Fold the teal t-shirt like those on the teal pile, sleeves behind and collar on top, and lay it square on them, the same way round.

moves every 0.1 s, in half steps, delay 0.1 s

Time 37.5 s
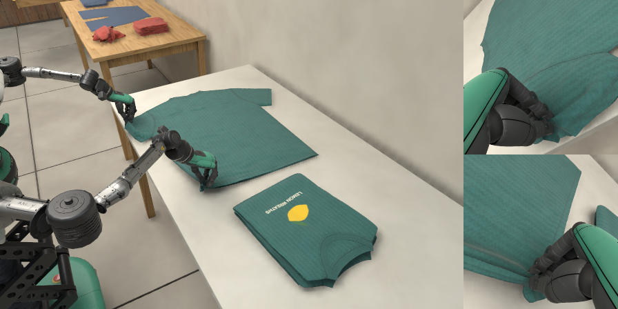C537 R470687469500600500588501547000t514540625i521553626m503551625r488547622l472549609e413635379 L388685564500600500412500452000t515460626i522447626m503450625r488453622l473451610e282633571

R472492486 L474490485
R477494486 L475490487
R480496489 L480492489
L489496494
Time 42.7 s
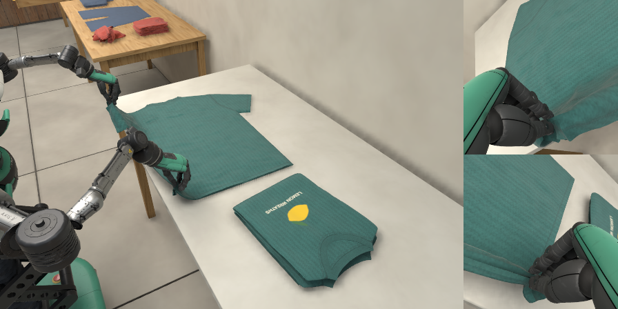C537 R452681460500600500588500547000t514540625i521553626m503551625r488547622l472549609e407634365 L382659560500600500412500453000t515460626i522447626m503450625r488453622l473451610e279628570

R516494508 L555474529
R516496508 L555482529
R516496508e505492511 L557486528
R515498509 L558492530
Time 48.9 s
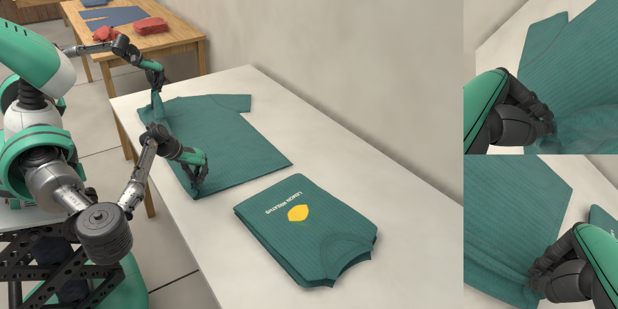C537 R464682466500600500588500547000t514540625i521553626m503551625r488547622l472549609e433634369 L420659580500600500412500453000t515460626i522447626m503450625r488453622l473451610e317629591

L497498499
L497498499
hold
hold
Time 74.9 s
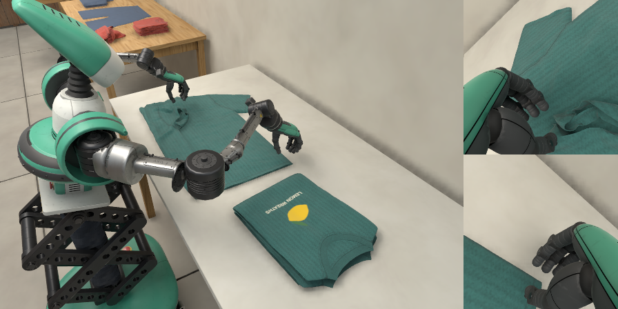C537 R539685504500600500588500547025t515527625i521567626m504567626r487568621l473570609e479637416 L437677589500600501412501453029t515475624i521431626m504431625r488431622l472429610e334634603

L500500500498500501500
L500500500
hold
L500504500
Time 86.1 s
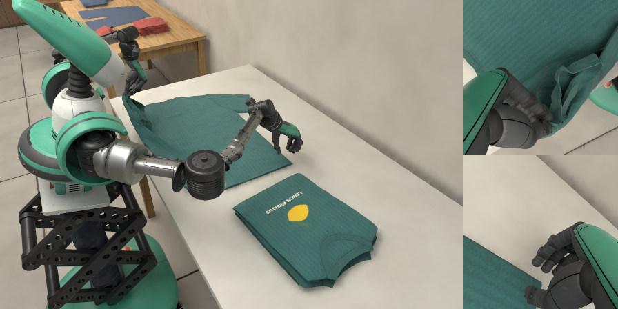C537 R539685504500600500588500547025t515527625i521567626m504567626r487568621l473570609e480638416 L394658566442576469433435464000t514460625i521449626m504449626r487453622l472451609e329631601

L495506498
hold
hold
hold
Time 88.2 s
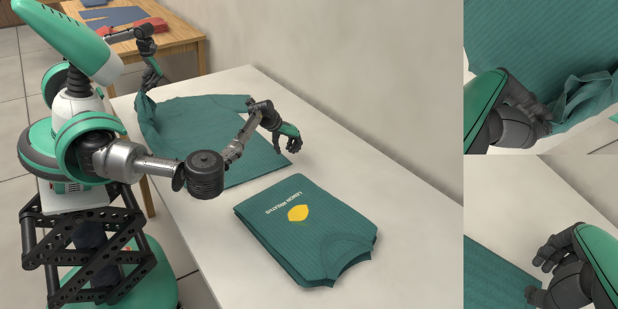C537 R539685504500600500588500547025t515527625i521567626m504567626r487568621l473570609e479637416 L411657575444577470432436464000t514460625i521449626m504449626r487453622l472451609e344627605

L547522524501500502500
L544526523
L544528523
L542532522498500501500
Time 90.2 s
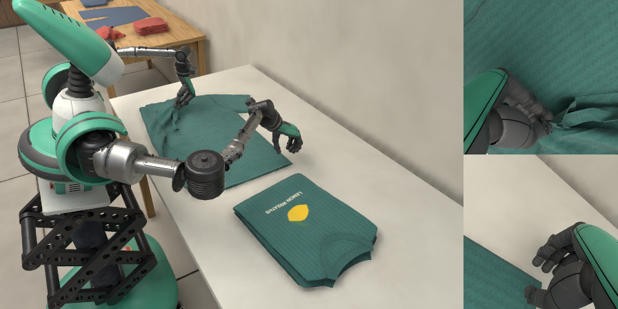C537 R539685504500600500588500547025t515527625i521567626m504567626r487568621l473570609e480637416 L437685588440573468435432466000t514460625i521449626m504449626r487453622l472451609e366632607

hold
hold
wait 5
R484498494499500503500t500498500i500501500m500501500r500501500l500501500 L499498498
R469498489498500505500
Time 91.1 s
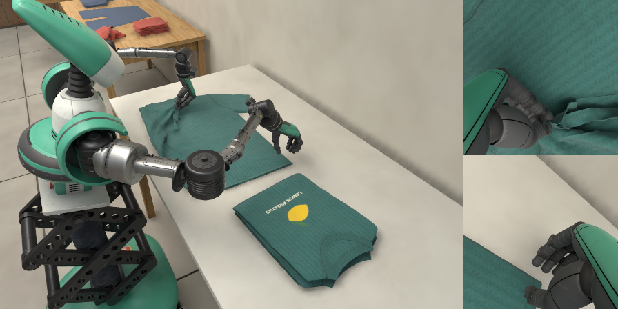C537 R539685504500600500588500547025t515527625i521567626m504567626r487568621l473570609e479637415 L437686588440573468435432466000t514460625i521449626m504449626r487453622l472451609e366632607

R456496484496500506500
R447496481497500508500
R438496476496500510500e489490468
R430498473494500511500e488488466
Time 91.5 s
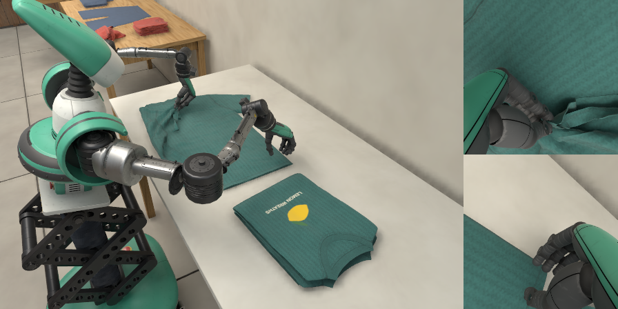C537 R529684500495600498588505547028t515525625i521568626m504568626r487569621l473571609e478637409 L437686588440573468435432466000t514460625i521449626m504449626r487453622l472451609e366632607

R423496472494500511500
R419496471493500514500
R416494470494500516500
R413494469494498516500
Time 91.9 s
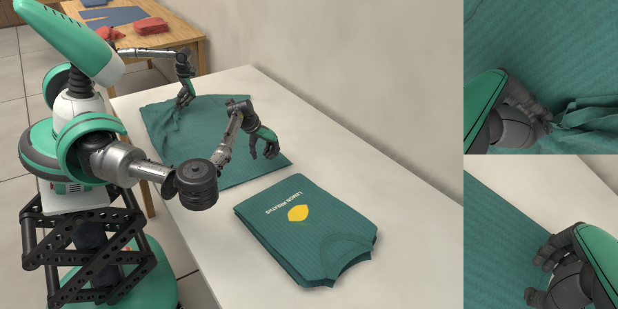C537 R514684494487599493588514546028t515525625i521568626m504568626r487569621l473571609e475635403 L437686588440573468435432466000t514460625i521449626m504449626r487453622l472451609e366632607

R413496469493498514500
R416496470493500514500
R420496471493500514500e484490478
R426496473493500514500
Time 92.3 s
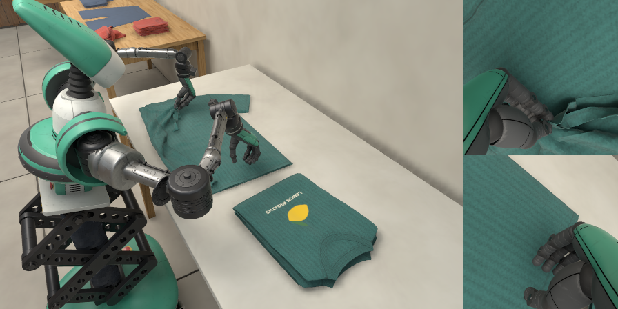C537 R497683488479597489586524545028t515525625i521568626m504568626r487569621l473571609e471635397 L437686588440573468435432466000t514460625i521449626m504449626r487453622l472451609e366632607

R433496476494500511500
R439500480496500510500
R451498482495500509500
R461498486497500508500
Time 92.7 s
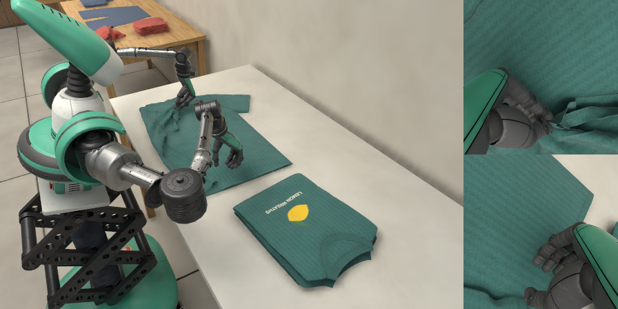C537 R483682483472595486584532544028t515525625i521568626m504568626r487569621l473571609e469634393 L437686588440573468435432466000t514460625i521449626m504449626r487453622l472451609e366632607

R477498492
hold
hold
hold
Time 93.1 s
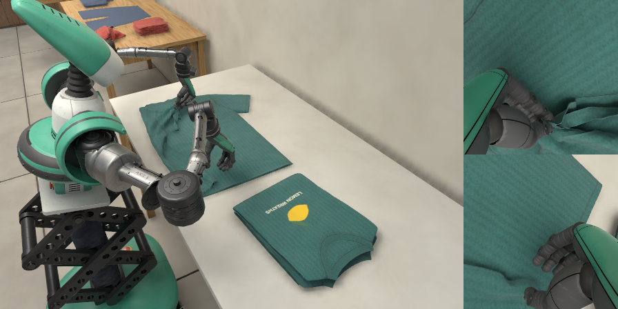C537 R479682481470594485583534544028t515525625i521568626m504568626r487569621l473571609e468634392 L437686588440573468435432466000t514460625i521449626m504449626r487453622l472451609e366632607

R499506498499498503500
R497512497497498503500
R495520493496500506500
R493524494496500506500
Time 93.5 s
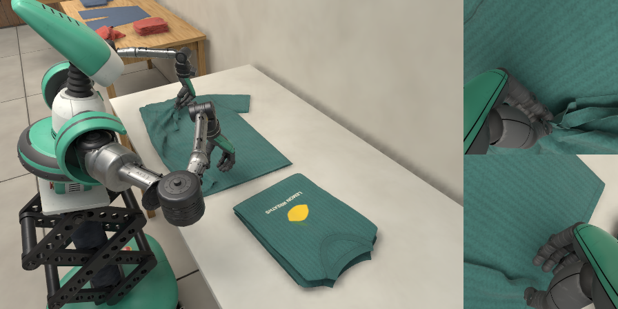C537 R479684481468593483582536544028t515525625i521568626m504568626r487569621l473571609e468635393 L437686588440573468435432466000t514460625i521449626m504449626r487453622l472451609e366632607

R493526494495500509500
R493526494495500509500
R493522494496500506500
R496518495497500503500
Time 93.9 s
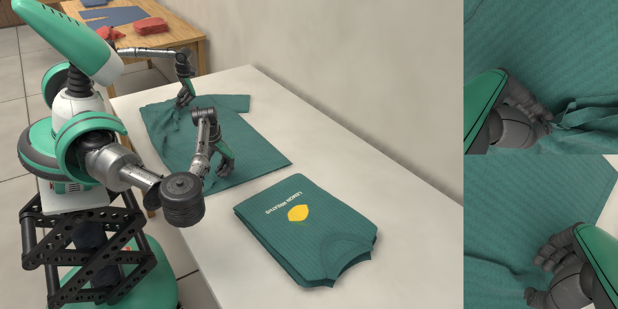C537 R477689480463591480580542543028t515525625i521568626m504568626r487569621l473571609e469636393 L437686588440573468435432466000t514460625i521449626m504449626r487453622l472451609e366632607

R497510497499500503500
hold
hold
hold
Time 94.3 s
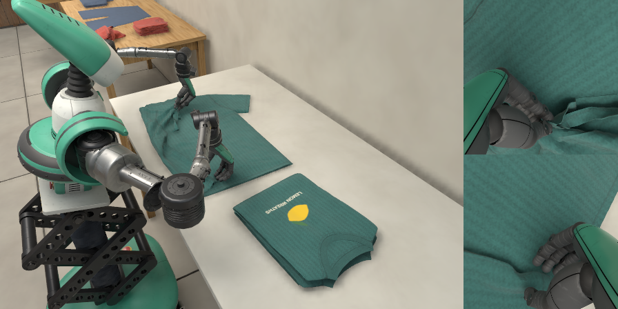C537 R477691479461590479579544543028t515525625i521568626m504568626r487569621l473571609e468637393 L437686588440573468435432466000t514460625i521449626m504449626r487453622l472451609e366632607

R500500500t500506500i500494500m500494500r500495500l500495500
hold
R497502499t500506500i500493500m500494500r500495500l500495500
R497502499t500505500i500493500m500494500r500495500l500495500
R497502499t500505500i500493500m500494500r500495500l500495500
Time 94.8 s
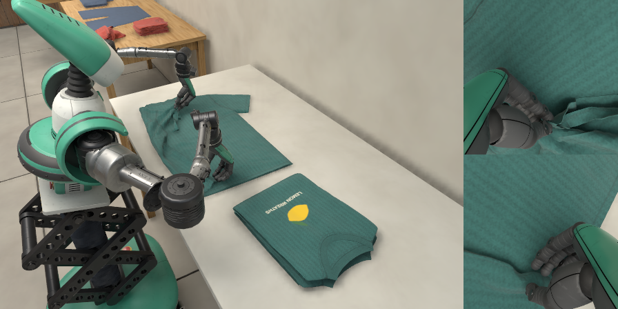C537 R476691479461590479579544542014t515532625i521560626m504561626r487563622l472565609e468637393 L437686588440573468435432466000t514460625i521449626m504449626r487453622l472451609e366632607

R499502498t500505499i500493499m500493499r500495500l500495500
R497502499t500505500i500493499m500493499r500495500l500495500
R497502499t500504500i500494500m500494500r500495500l500495500
R498502501t500504500i500495500m500495500r500495500l500495500
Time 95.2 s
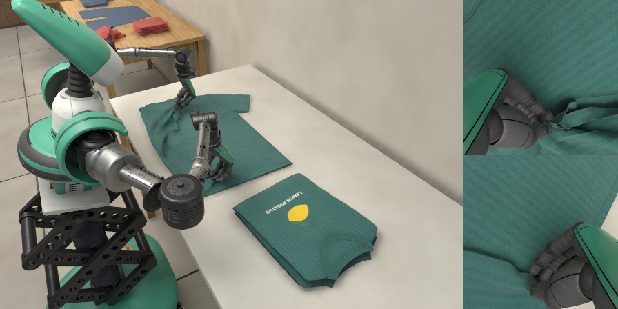C537 R476691479461590479579544542001t515537624i521553625m504553625r487557622l472559609e468637393 L437686588440573468435432466000t514460625i521449626m504449626r487453622l472451609e366632607

Rt500505500i500495499m500495500r500495500l500495500
Rt500506500m500495500r500495500l500494500
R499500498t500507499m500496499r500495500l500494500
Rt500508499r500495500
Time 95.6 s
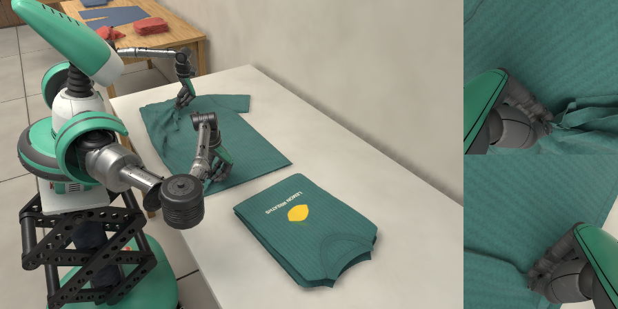C537 R476692479461590479579544542000t515539626i521549625m504549627r487551622l472553610e468637393 L437686588440573468435432466000t514460625i521449626m504449626r487453622l472451609e366632607

Rt500510497i499496499m501496498
Rt502522491i498489495m501492496
Rt504534483i498482492m502489494
Rt505538480i498481491m502488493
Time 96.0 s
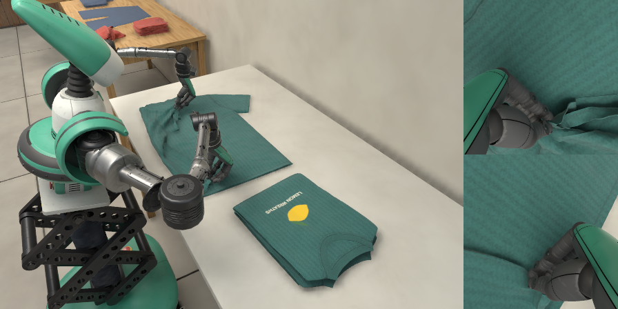C537 R476692479461590479579544542000t515540625i520548625m505549627r487547622l472549609e468637393 L437686588440573468435432466000t514460625i521449626m504449626r487453622l472451609e366632607

Ri499481491
hold
Rt506534481
hold
hold
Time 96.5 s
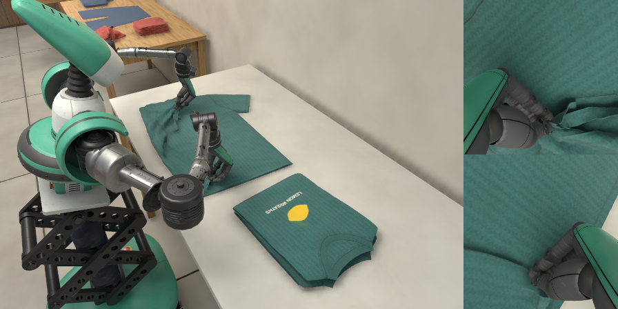C537 R476692479461590479579544542000t513546624i521549625m503545624r487547622l472549609e468637393 L437686588440573468435432466000t514460625i521449626m504449626r487453622l472451609e366632607

R499494498
R499490498
R500484496
R500482494499502498500
R500480494
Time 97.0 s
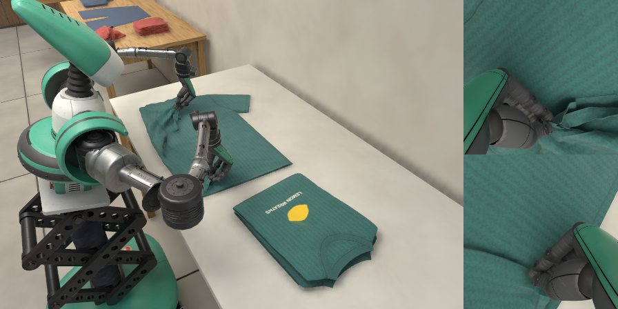C537 R476690478462590479579544542000t513546624i521549625m503545624r487547622l472549609e468636392 L437686588440573468435432466000t514460625i521449626m504449626r487453622l472451609e366632607

R500480494
R500482494
R500486496t502497501i500501500m501506501r500504500l500501500
Rl500503500
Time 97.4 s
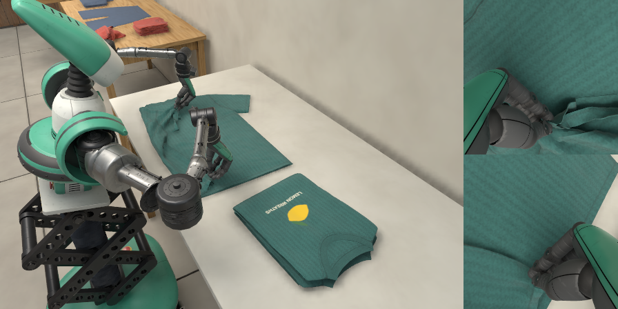C537 R476686477462590479580543542000t513546624i521550625m503545624r487547622l472549609e467635391 L437686588440573468435432466000t514460625i521449626m504449626r487453622l472451609e366632607

hold
Rt501511496i499492497m501499499
hold
Rt501506498i500496499m500499500
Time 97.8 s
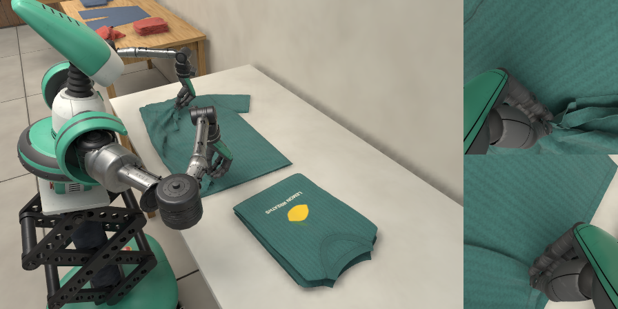C537 R476686477462590479580543542000t514544624i521552626m504550625r487551622l472552609e467635391 L437686588440573468435432466000t514460625i521449626m504449626r487453622l472451609e366632607

Rt501502499i500498499
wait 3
Rt500504498
hold
hold
R502498499 L501500502 B499500500
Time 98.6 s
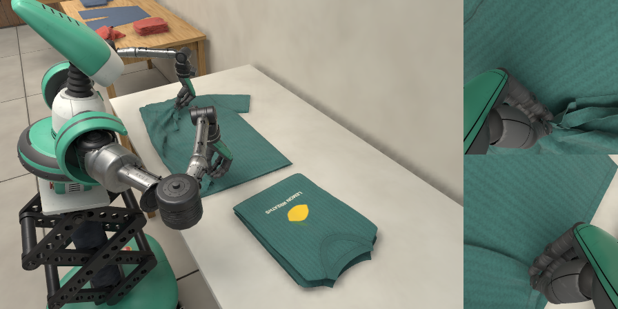C537 R476686477462590479580543542000t514543624i522552626m504550625r487551622l472552609e467635391 L437686588440573468435432466000t514460625i521449626m504449626r487453622l472451609e366632607

R504498500t501504499 L503500503 B497500500
R508498503 L509500505 B495500500
R511498506 L513498505 B492500500
R517500510e508494510 L516498508 B490500500
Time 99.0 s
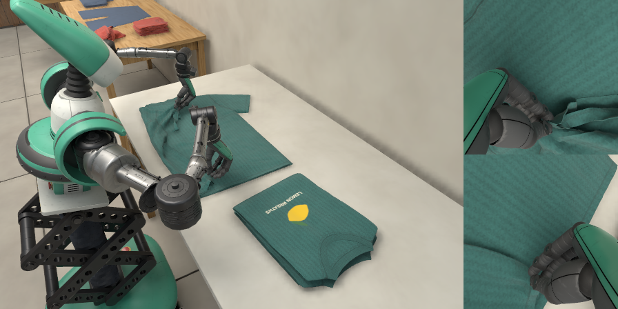C537 R476685477462590479580543542000t514543624i522552626m504550625r487551622l472552609e466635391 L437686588440573468435432466000t514460625i521449626m504449626r487453622l472451609e366632605

R520500511 L520498511 B488500500
R523498512 L523498512 B486500500
R525500513 L525500513 B485500500
R527500513 L525500513 B484500500
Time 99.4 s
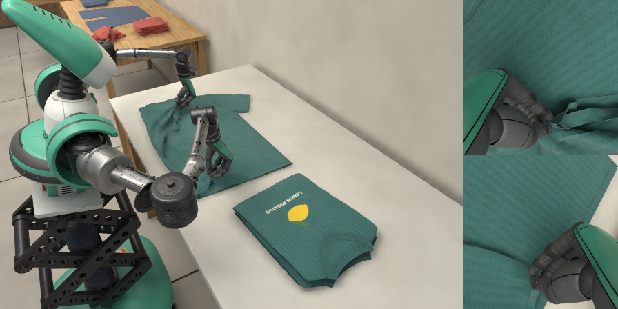C537 R476686477462590479580544542000t514543624i522552626m504550625r487551622l472552609e463635391 L437686588440573468435432466000t514460625i521449626m504449626r487453622l472451609e365632602

R527500513 L528498514 B484500500
R528500514 L528500514 B483500500
R526498515 L526498515 B484500500
R525498513 L525500513 B485500500
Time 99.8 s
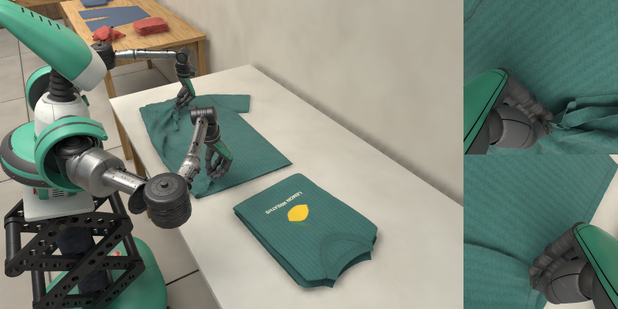C537 R476686477462590479580544542000t514543624i522552626m504550625r487551622l472552609e460635392 L437686588440573468435432466000t514460625i521449626m504449626r487453622l472451609e365632598

R522498510 L523498512 B487500500
R519500509 L519500509 B489500500
R515500509 L514500507 B492500500
R511500506 L510500504 B494500500
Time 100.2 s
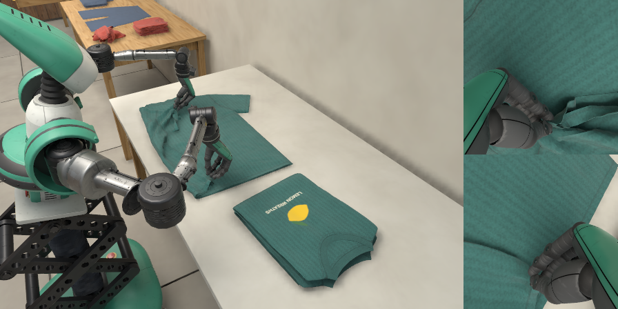C537 R475685477462590479580543542000t514543624i522552626m504550625r487551622l472552609e457635392 L436686588440573468435432466000t514460625i521449626m504449626r487453622l472451609e365632595

L506500504 B496500500
L503500501
hold
hold
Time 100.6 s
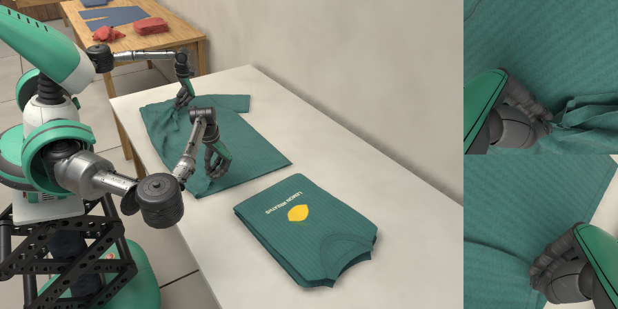C537 R475686476462590479580543542000t514543624i522552626m504550625r487551622l472552609e457635392 L436686588440573468435432466000t514460625i521449626m504449626r487453622l472451609e365632594

R498500501502500495500
R494500500505500491500t500499500i500502500m500503500r500504500l500504500
R489500500509500485500t500490500i501510501m500510500r500508500l500509500
R485502500509500481500t500483500i501515500m500514500r500512500l500515500
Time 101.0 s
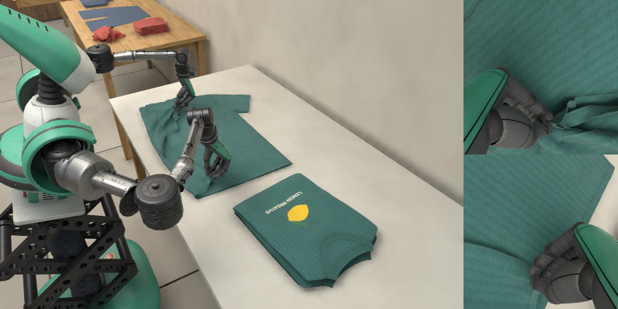C537 R475686477467593482582537543000t514540624i522555626m504553625r487555622l472556609e455636390 L436686588440573468435432466000t514460625i521449626m504449626r487453622l472451609e365632594

R485504500510500478500t500484500i500515500r500514500
R483506501512500477500m500510500r500509500l500508500
R483504501514500477500i499504500r500506500l501505500
R483504501513498475500
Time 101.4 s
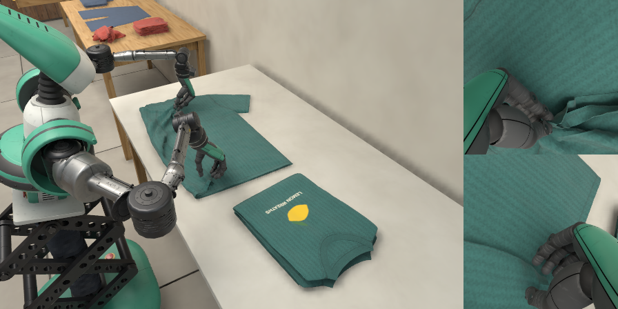C537 R472687477482598490587520545028t514525624i522569626m504567625r487568622l472569609e452636385 L436686588440573468435432466000t514460625i521449626m504449626r487453622l472451609e365632594

R485504500512498477500t501500500i499499499
R485504500511500480500i499499500
R487502501508500484500
R491502499507500486500
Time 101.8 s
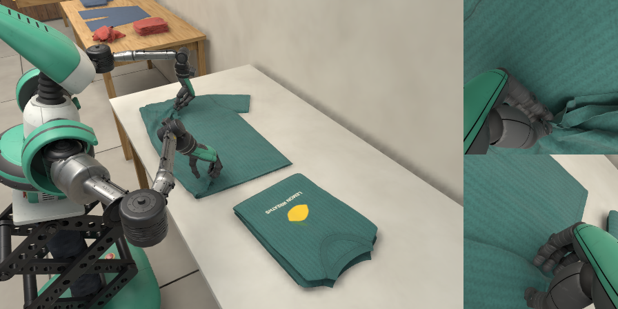C537 R470688478497600498588504547029t515525624i521568626m504568625r487569622l473571609e449637381 L436686588440573468435432466000t514460625i521449626m504449626r487453622l472451609e365632594

R496502500
hold
hold
R500504500
R498506501
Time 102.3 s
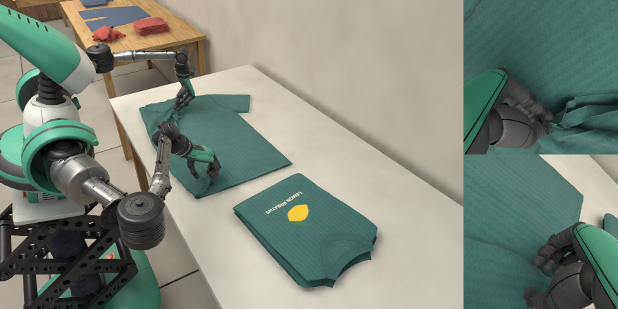C537 R469688478500600500588500547028t515525624i521568626m504568625r487569622l473571609e448638380 L436686588440573468435432466000t514460625i521449626m504449626r487453622l472451609e365632594

R497512499
R497514499
R499516498
R500514500
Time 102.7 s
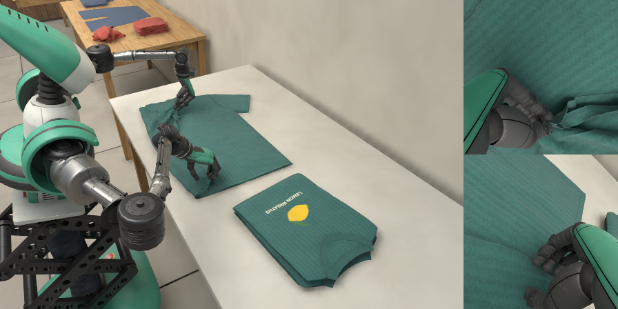C537 R469691478500600500588500547028t515525624i521568626m504568625r487569622l473571609e448639380 L436686588440573468435432466000t514460625i521449626m504449626r487453622l472451609e365632594

R500512500
R498510501
hold
hold
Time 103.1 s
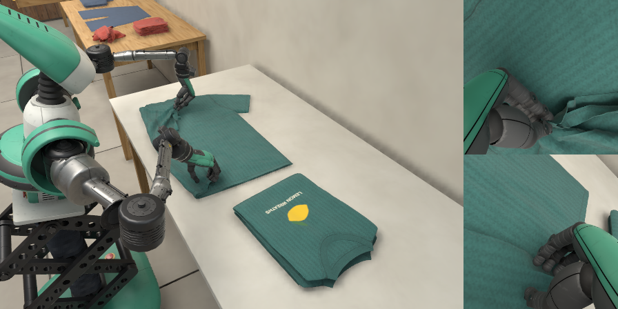C537 R469693478500600500588500547028t515525624i521568626m504568625r487569622l473571609e448639380 L436686588440573468435432466000t514460625i521449626m504449626r487453622l472451609e365632594

hold
Rt500500501i501500499
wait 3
R499500498501500497500t500503500i500499500m500498500r500497500l500498500
R499498498502500495500t500506500i500497501m500495500r500495500l500496500
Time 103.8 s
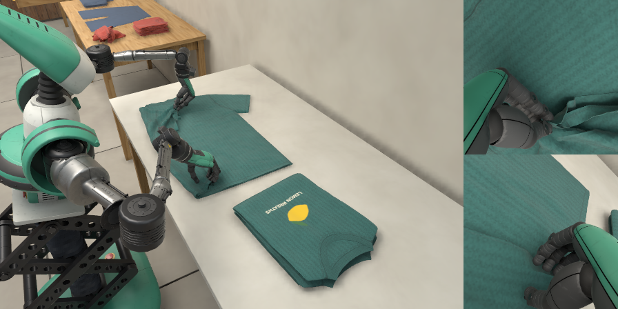C537 R469693478500600500588500547027t515526625i521568625m504568625r487568622l473570609e448639380 L436686588440573468435432466000t514460625i521449626m504449626r487453622l472451609e365632594

R499498498504500494500r500495500l500495500
R500498500504498494500t500506500i500496500m500495500r500495500l500495500
R500500500t500506500i499494500m500495500r500495500l500494500
Rt500506500i500494500m500495500r500495500l500495500
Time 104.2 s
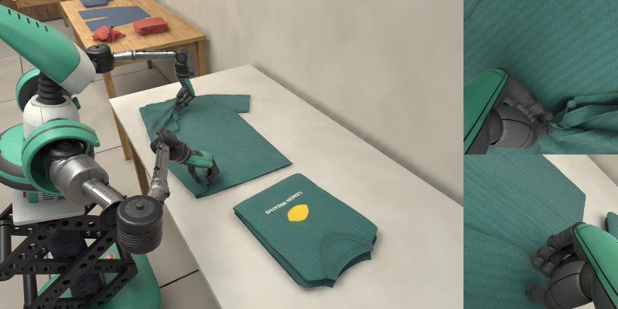C537 R469693478504600502588496547015t515532625i521564625m504562625r487562622l473564610e447639379 L436686588440573468435432466000t514460625i521449626m504449626r487453622l472451609e365632594

Rt500506500i500495500m500495500r500495500l500494500
Rt500506500i500494500m500495500r500495500l500494500
Rt500507499i500494500m500495500r500494500l500494500
Rt500507500i500494500m500495500r500494500l500494500
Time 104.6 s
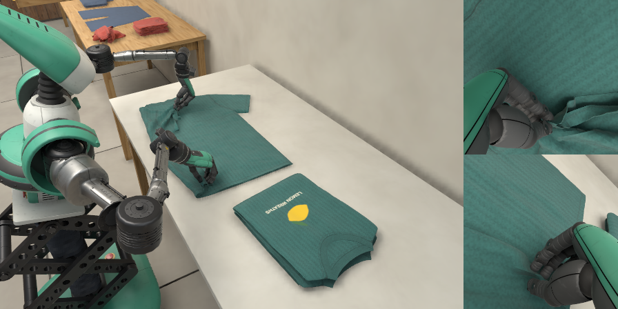C537 R469693478504600502588496547004t515538625i521557626m504556626r487555622l472556610e447639379 L436686588440573468435432466000t514460625i521449626m504449626r487453622l472451609e365632594

Rt500508499i500492499m500494500r500494500l500494500
Rt500508499i500492499m500494500r500494500l500494500
Rt500504498i499491498m500493499
Rt501513496m501495497
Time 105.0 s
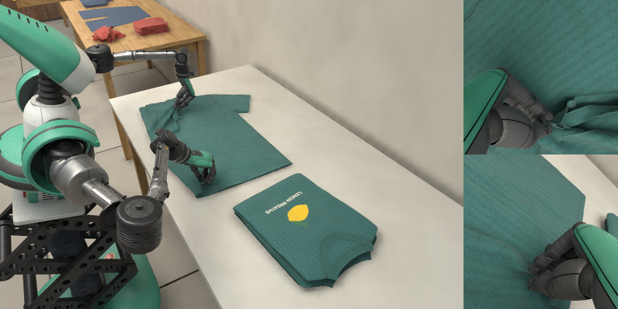C537 R469693478504600502588495547001t515537626i522553627m503553627r487548622l472549610e447639379 L436686588440573468435432466000t514460625i521449626m504449626r487453622l472451609e365632594

Rt503528490i498486494m501492495
Rt505540482i498480491m501489494
Rt505543479i498477489m501487493
Ri498476489
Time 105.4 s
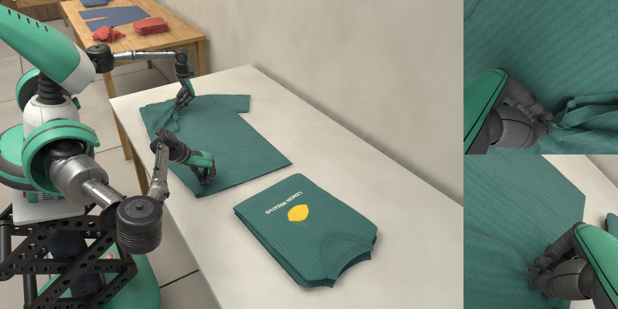C537 R469693478504600502588496547000t514540626i520555627m503554627r487548622l472549610e447639379 L436686588440573468435432466000t514460625i521449626m504449626r487453622l472451609e365632594

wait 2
R500496500499502503500
R500490500497502503500
R501484497496500506500
R503482497497500508500
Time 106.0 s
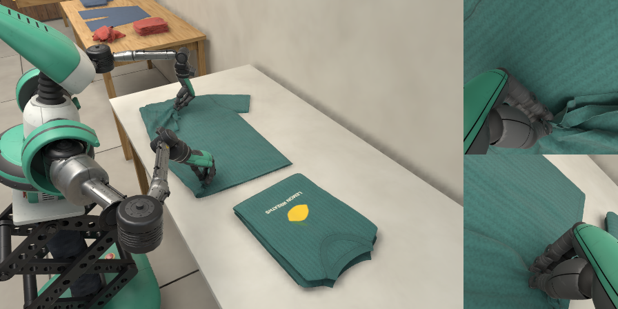C537 R469691478502600501588498547000t515541626i521555627m504554627r487548622l472549610e448639379 L436686588440573468435432466000t514460625i521449626m504449626r487453622l472451609e365632594

R502480495495500509500
R501480493495500509500
R503480492494500511500
R504484490494500511500
